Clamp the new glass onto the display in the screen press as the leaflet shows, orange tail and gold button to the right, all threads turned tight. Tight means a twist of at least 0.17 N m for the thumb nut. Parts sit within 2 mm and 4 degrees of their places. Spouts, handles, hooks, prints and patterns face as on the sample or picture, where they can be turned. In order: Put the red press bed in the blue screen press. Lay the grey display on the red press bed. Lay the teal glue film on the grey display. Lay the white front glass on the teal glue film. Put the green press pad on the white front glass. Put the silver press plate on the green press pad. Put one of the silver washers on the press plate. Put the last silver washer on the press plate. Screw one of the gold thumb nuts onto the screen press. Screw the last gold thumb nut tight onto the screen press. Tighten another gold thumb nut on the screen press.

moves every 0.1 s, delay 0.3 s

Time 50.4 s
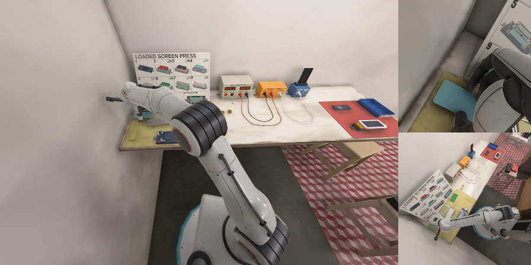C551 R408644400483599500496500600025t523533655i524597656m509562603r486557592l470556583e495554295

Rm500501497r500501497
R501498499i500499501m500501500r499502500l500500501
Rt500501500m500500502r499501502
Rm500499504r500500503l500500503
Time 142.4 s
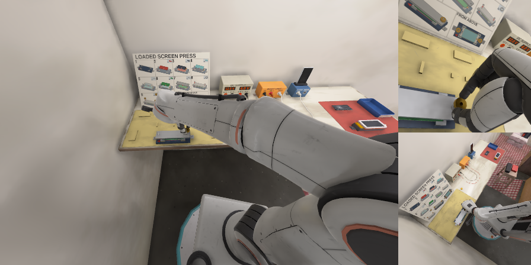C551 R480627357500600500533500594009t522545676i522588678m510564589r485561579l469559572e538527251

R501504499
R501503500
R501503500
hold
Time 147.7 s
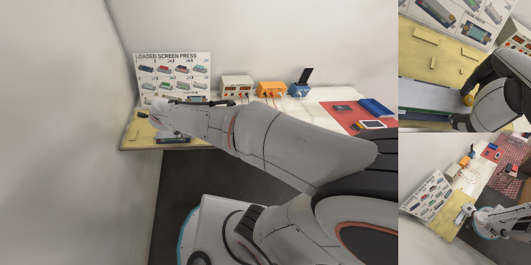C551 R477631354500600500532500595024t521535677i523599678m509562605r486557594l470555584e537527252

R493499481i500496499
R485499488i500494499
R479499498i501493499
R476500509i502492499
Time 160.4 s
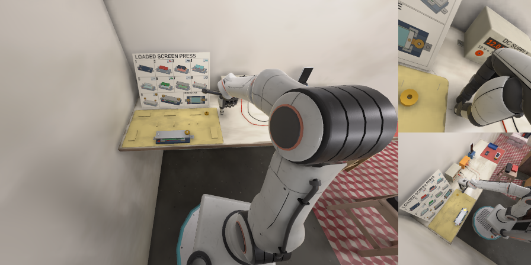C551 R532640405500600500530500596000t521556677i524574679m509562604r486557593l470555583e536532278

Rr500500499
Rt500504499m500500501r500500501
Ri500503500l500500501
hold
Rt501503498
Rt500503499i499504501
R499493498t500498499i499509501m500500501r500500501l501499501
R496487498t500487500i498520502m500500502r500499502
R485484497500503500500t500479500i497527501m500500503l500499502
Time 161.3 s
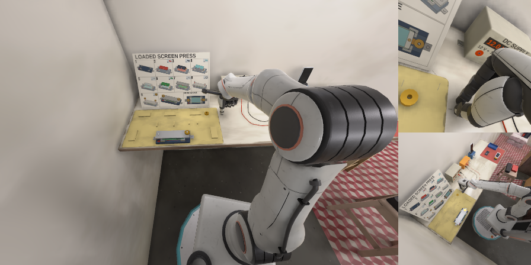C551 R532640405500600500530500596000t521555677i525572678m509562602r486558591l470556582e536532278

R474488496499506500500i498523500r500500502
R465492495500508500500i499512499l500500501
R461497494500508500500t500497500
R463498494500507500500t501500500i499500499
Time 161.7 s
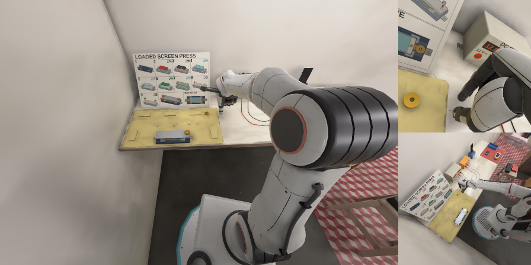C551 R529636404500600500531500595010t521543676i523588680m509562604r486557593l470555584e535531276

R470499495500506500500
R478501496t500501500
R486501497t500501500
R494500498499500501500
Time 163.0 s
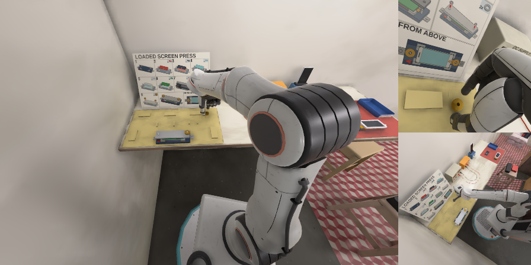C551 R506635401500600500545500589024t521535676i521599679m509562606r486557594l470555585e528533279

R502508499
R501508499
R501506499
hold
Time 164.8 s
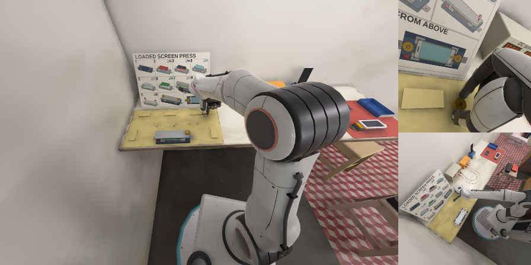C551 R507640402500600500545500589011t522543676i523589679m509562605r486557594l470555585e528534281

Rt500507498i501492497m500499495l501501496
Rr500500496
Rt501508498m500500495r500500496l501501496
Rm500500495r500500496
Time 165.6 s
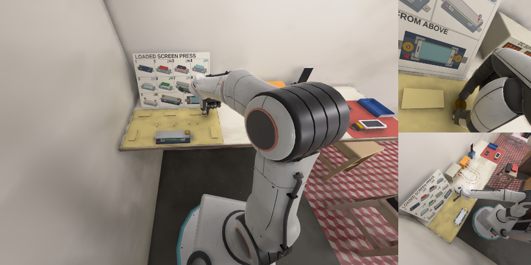C551 R507640402500600500545500589009t521543676i522586678m509562598r486557587l470557579e528534281

R500482499m500500496r500501497l500501497
R499473498500499500500
R494464493m500501497r499502498l500501498
R487459486500498500500
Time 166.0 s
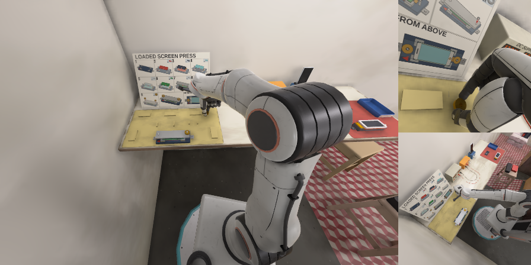C551 R507638402500600500545500589009t521543676i522586678m509562593r486558582l469558574e528534281

R476468477m500502498r499502499
R467481471500498500500
R462492467500497500500
R461497465499497500500
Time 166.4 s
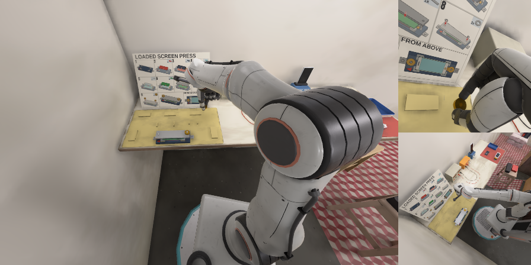C551 R503623399500600500543500590009t521544676i522586678m510563589r486560580l469560572e529531274

R460500465499498500500
R461501466499498500500
R461500466499498501500
R461500465499497501500
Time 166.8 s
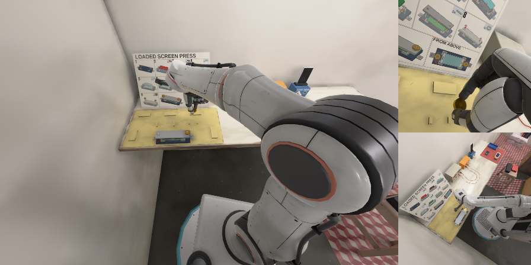C551 R486619385501600501540499592010t521544676i522586678m510564589r485561580l469560572e529529267

R461500465
R461500466499498501500
R461501466498497501500
R462503467
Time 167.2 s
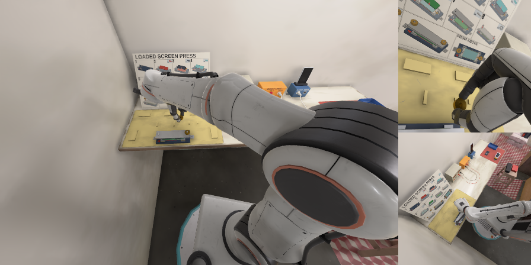C551 R469619370501600501537498593010t521544676i522586678m510564589r485561580l469560572e528529263

R469507473499498500500
R476511479
R487512488499499501500
R495511495
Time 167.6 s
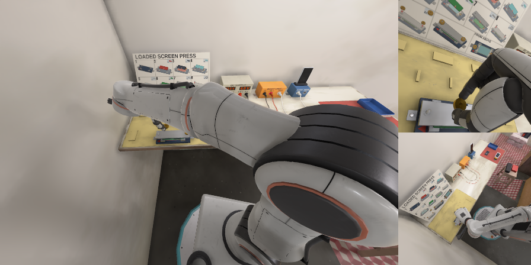C551 R452620356500600501535499594010t521544676i522586678m510564589r485561580l469560572e525529261

R500507499
hold
hold
hold
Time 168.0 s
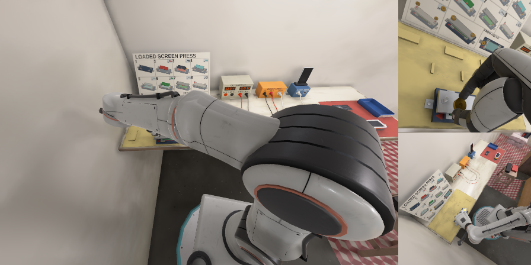C551 R447625352501600501534499594010t521544676i522586678m510564589r485561580l469560572e522530262

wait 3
R501499500
hold
hold
R495500503
R489501507
R488503508
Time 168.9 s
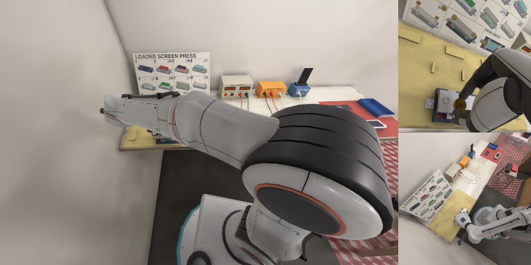C551 R447625352500600500533500594010t521544676i522586678m510564589r485561580l469560572e522530262

R491503506
R496502503
R500501501
hold
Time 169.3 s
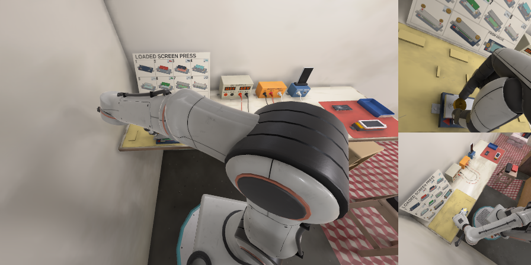C551 R443627355500600500533500594010t521544676i522586678m510564589r485561580l469560572e518531265

hold
hold
hold
R501500500
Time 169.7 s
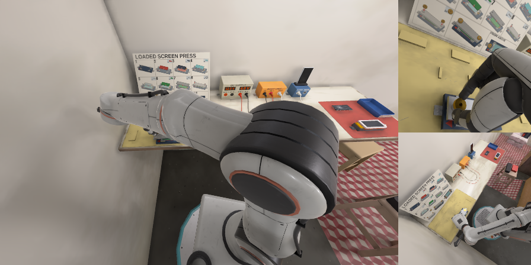C551 R442627356500600500533500594010t521544676i522586678m510564589r485561580l469560572e517532266

R501502500
R501503499
R501503499
R501503500
R501503500
R501503499
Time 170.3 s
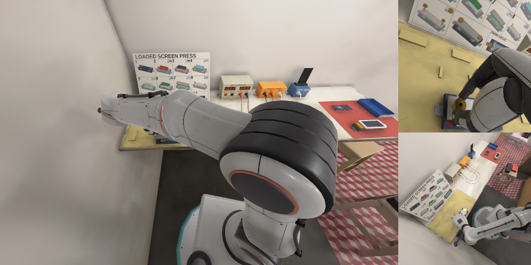C551 R442628356500600500533500594010t521544676i522586678m510564589r485561580l469560572e516532266

R501502499
R501499500
hold
hold
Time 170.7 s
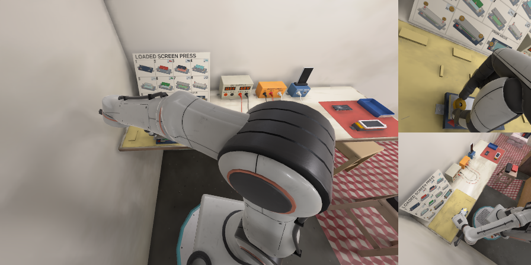C551 R442630356500600500533500594010t522544676i522586678m510564589r485561580l469560572e516532266

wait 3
R501499499t501508498i501492498r500501499
R500500497t500504499i500496499
R500501494t500499500i500500499r500499500
R505502489i500500499r500499500
R510501483t500497500i500500499
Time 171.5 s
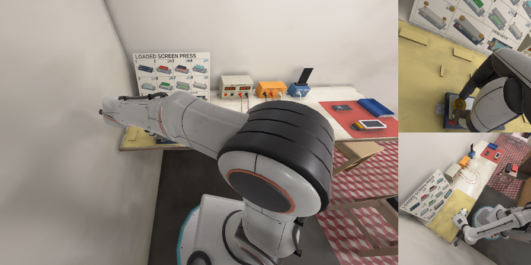C551 R442630356500600500533500594010t522544676i522586678m510564589r485561580l469560572e516532266

R508500476t500496500i500498499
R501500473t500496500i500497499
R489500477t500491500i501504499m500500503r500499502l500499502
R480500485t500494500i501506499m500498510r500498509l501497508
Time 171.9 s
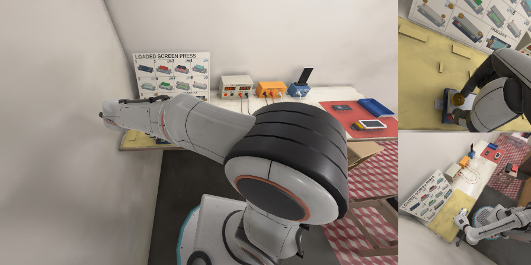C551 R444630352500600501533499594014t522543676i521594679m510564589r486560580l469560572e518531264

R477501497i501506499m500498507r500500507l501498505
R479500510m499499510r500499505l501498508
R488500518i500507501m499500507r500500503l501499506
R498500521m499500507
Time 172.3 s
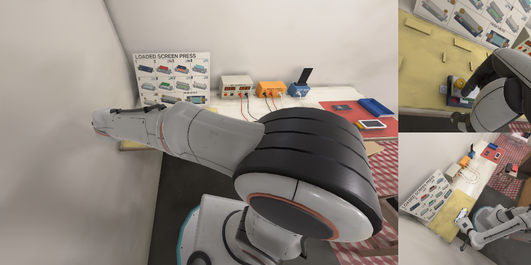C551 R440631343500600501534499594023t521535676i521595677m510563592r486559583l469558575e518531262

R510500519i499508502r500500503
R519500514i498507502m500500503r500500503
R523500502r500500503
R522500491i498501500r500499502l500500501
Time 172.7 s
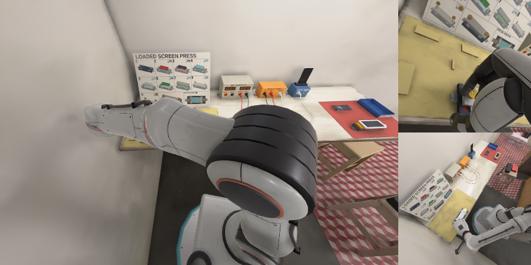C551 R435631348501600500534499594023t521535676i523595677m509562602r486558589l469556583e512533266

R514499483i499498500r500499502
R506499480i499497499
R494500481i500495499
R485500485i500493499
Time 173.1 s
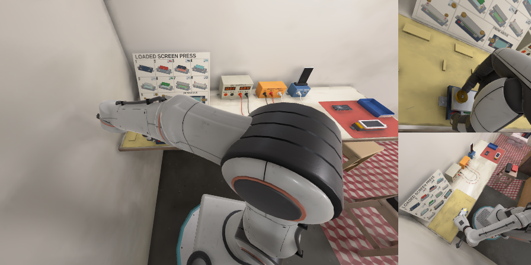C551 R441631351500600500533500594027t521534676i521604679m509562605r486558592l470556584e518531264

R479500495i501492499
R476499507i502490499
R480500518
R493501522
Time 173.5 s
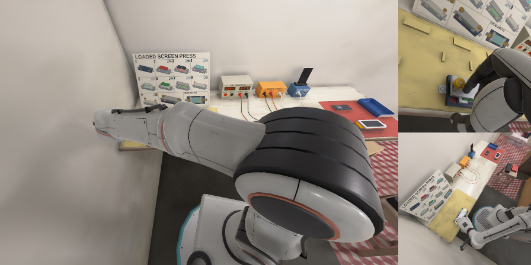C551 R442631344500600501534499594027t521534676i520605678m509562606r486557594l469556585e519530262

R506500520i500504501
R516499517i499506501
R522499506i498508502
R526500495i497509502
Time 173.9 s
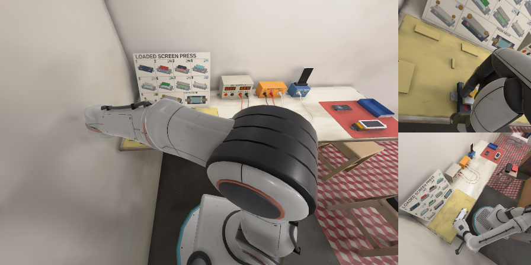C551 R435631347501600500534499594021t521534676i522592677m509561605r486557594l469556585e512533266

R522501484i497502500
R510501479i499497499
R498500479i499496499
R488500482i500495499
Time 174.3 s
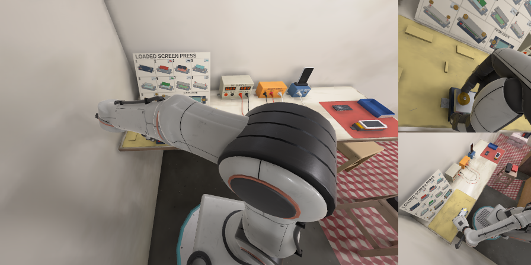C551 R442631351500600500533500594026t521535676i521603679m509562606r486557594l469556585e517531264

R481500492i500494499
R477500504i501493499
R480500515
R491501520
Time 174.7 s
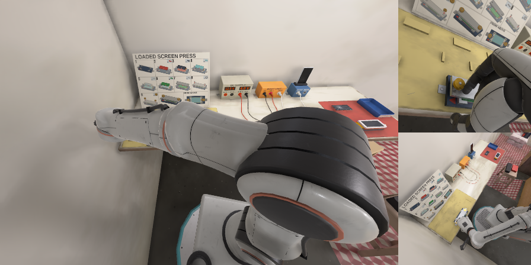C551 R443631344500600501534499594026t521534676i520603679m509562606r486557594l469556585e519530261

R503500521i500504501
R512499520i499506501
R521500510i499509502
R526500499i498510502
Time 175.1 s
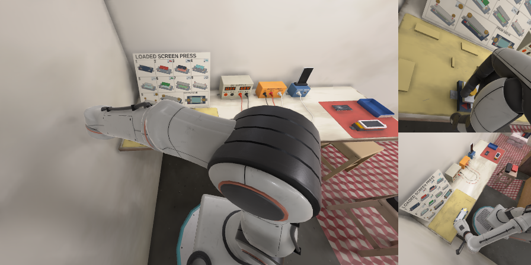C551 R435631346501600500534499594021t521534676i522593677m509561605r486557594l469556585e513533265

R526501487i497506501
R514500480i498499499
R501500479i499497499
R491500481i499496499
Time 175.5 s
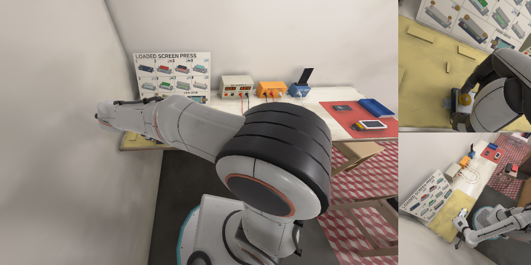C551 R440631352500600500533500595025t521535676i523601679m509562606r486557594l469556585e517532265

R483500490i500495499
R477500500
R477500512i501494500
R483500520
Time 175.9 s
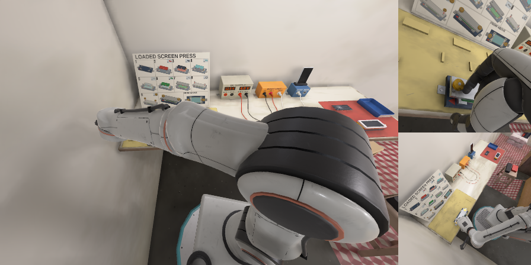C551 R442632344500600501534499594027t521534676i520604678m509562606r486557594l469556585e519530261

R498500522i500503501
R509499521i499506501
R519499513i499508501
R525499503i498509501
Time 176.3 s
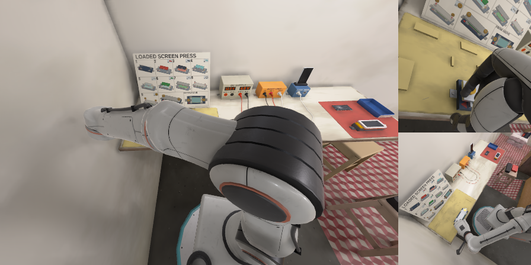C551 R435632347501600500534499594021t521534676i522592677m509561605r486557594l469556585e513533265

R527500492i497510501
R521500482i497501500
R506499478i498497500
R494500480i499496500
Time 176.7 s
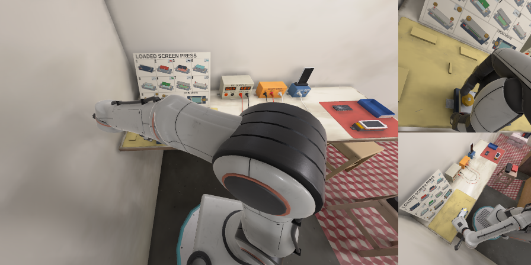C551 R440631352500600500532500595025t521535676i523601679m509562606r486557594l469556585e516532265

R485500488i501494499
R479500497i501493499
R477500508i502493499
R476500518i502493499
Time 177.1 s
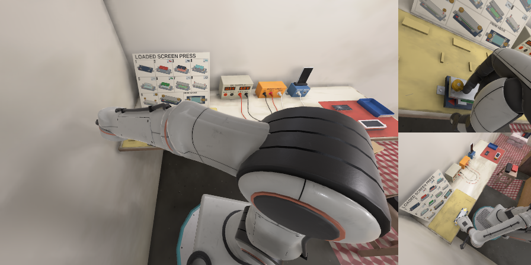C551 R443631344500600501533499594027t521534676i520604679m509562605r486557594l469556585e520530261

R490499524
R505499523i500504501
R516498515i499506501
R522499507i498509502
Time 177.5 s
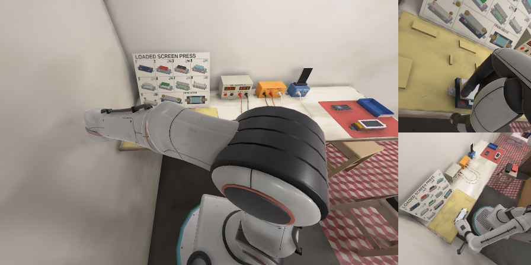C551 R435632346501600501535499594021t521534676i522593677m509561605r486557594l469556585e513533265

R519500502i497510502
Ri497506501
R504500499i498500500
Ri498498499
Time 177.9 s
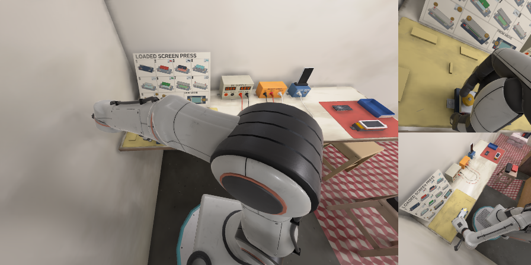C551 R438631352499600501532500595023t521535676i524596678m509562606r486557594l469556585e515532266

R502500499
R507499494i499497499
R512499488i500496499
R510499482i500494499
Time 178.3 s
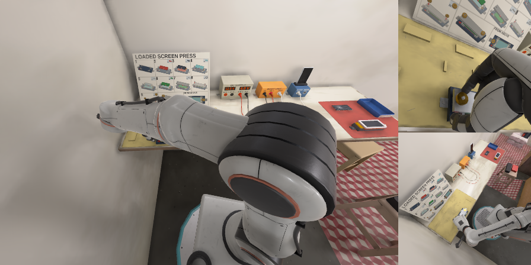C551 R441632352500600500533500594026t521535676i521602679m509562606r486557594l469556585e516532265

R502499481
R491499483i501495500
R484499488i501495500
R480500497
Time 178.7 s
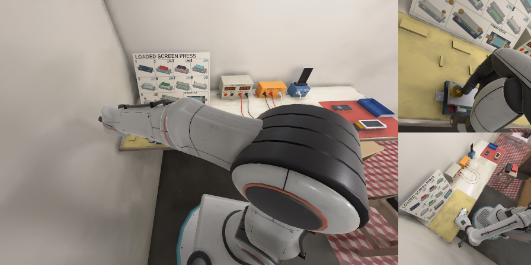C551 R444632349500600500533500594026t521534676i520602678m509562606r486557594l469556585e520530262

R480500507i501498500
R485500514
R492499518i500503500
R496499518i499505501
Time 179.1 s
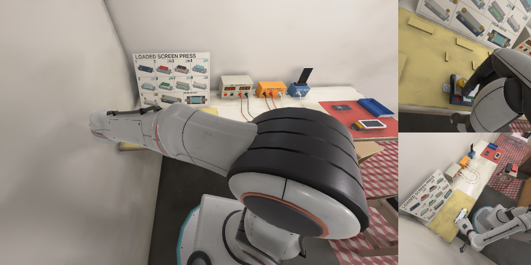C551 R440631343500600501534499594023t521534676i521596678m509561605r486557594l469556585e517531263

R498499516i499505501
R505499514
R514500513
R521499510
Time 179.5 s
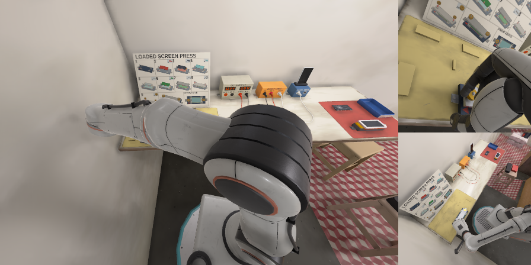C551 R434632349501600500534500594022t521535676i522595678m509562606r486557594l469556585e511533267

R522498504500497500500
R515498501500486500500
R505499500500474500500
R501499500501469500500
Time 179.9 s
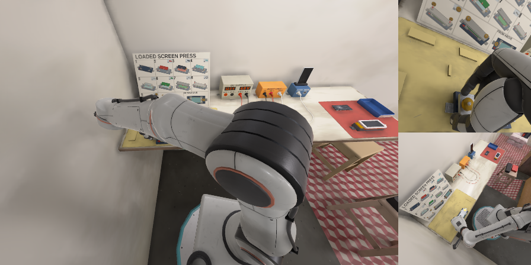C551 R439632355500600500533500594024t521535676i522598678m509562606r486557594l469556585e513533267

R501498499501469500500
R501499499500470501500
R501499500500471501500
R501499500500474501500
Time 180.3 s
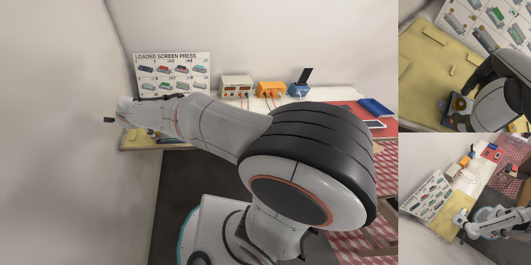C551 R442632356501600500501500600024t521535676i522598678m509562606r486557594l469556585e522530263

R501498500500478501500
R501498500500480501500
R501499499500480501500
R501499499500481501500
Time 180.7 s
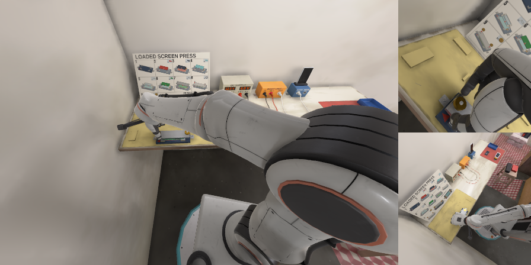C551 R442632355501600500459501591024t521535676i522598678m509562606r486557594l469556585e528529260

R500499500500482501500
R500499500500482501500
R500500500499480500500
R501500500499479500500
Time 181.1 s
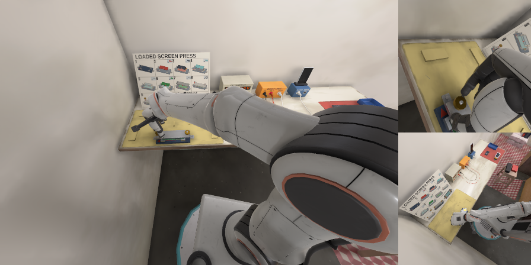C551 R442632355501600500433500575024t521535676i522598678m509562606r486557594l469556585e530529261

R500499499499478501500
R500499499499475501500
R500499500499472501500
R500500499499470501500
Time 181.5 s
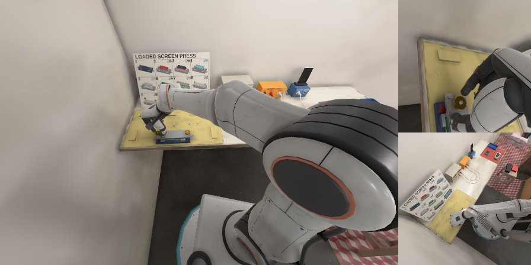C551 R442632356501600501414501552024t521535676i522598678m509562606r486557594l469556585e529529264

R500500499499469500500
R501500499499468500500
R501500499498467500500
R500500499498468500500
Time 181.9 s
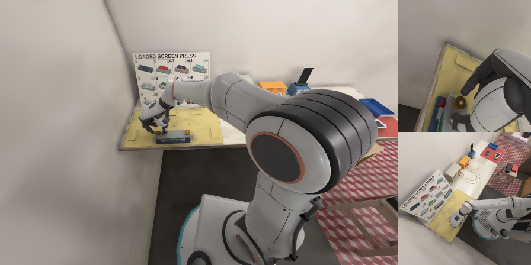C551 R442632355500600501402500519024t521535676i522598678m509562606r486557594l469556585e525531272

R500500499499468499500
R501500499499473499500
R501499499498482499500
R500499499498490499500
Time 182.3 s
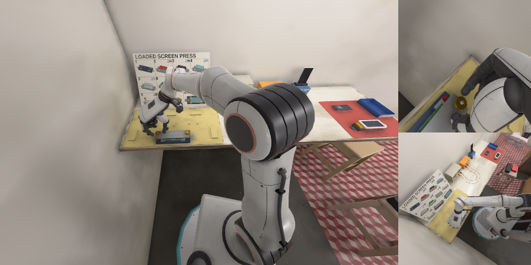C551 R442631355499600501406500465024t521535676i522598678m509562606r486557594l469556585e519537285

hold
hold
hold
hold
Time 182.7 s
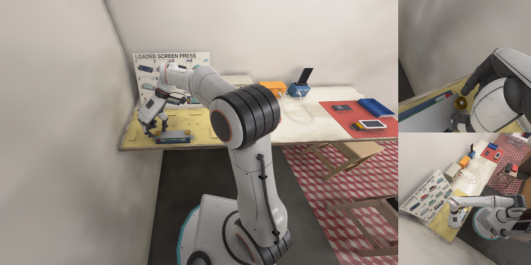C551 R442631355500600500421500439024t521535676i522598678m509562606r486557594l469556585e515542292

hold
R501499498
hold
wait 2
R499500499t500503501i500495500
